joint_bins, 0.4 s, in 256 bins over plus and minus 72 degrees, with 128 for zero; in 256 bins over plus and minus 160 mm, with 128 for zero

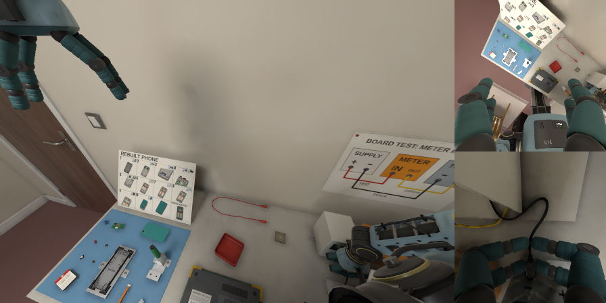R joints 11 102 -80 114 56 -32 -18, 157 -503 846, -9 -13 -99, 55 82 -16, 1, tips 19 -9 107, 19 8 107, -19 12 108, -19 -12 108. L joints 146 8 -123 46 -36 115 -57, 472 121 1464, 0 0 -100, 0 -100 0, 112, tips 19 66 131, 19 -66 131, -19 -66 131, -19 66 131. Torso joints 829. Base. Camera 135 -32 1542, 75 -27 -61, -34 -94 0

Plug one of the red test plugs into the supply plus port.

130 136 130 139 129 123 133 55 128 125 128 128 132 128 128 131 128 128 125 128 128 128 128 128 128 128 128 255 128 128 128 128 128 128 128 128 128 128 128 128 128 128 128 128
